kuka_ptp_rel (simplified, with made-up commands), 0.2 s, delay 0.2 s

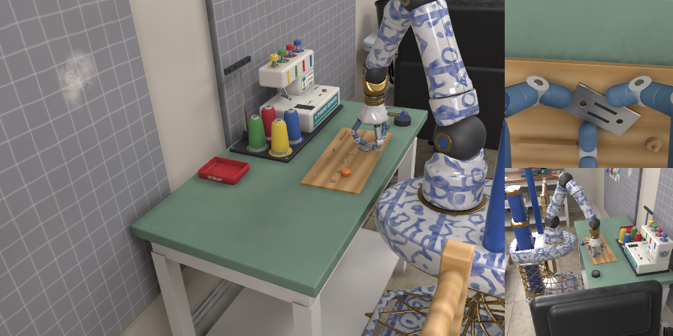R joints 30 21 -11 125 7 35 -113, 343 -233 747, 0 0 -100, 38 92 0, 35, tips 0 -25 132, 23 12 132, -22 12 132. Torso joints 381. Base. Camera -89 1069 1470, 49 -71 -50, -85 -52 -10

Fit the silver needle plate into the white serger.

PTP_REL {A1 -1.67, A2 -1.43, A3 -0.95, A4 -3.39, A5 -0.64, A6 4.86, A7 4.92}
GRIP(19.9)
SET_index({index_x 0.0, index_y -1.0, index_z 0.0})
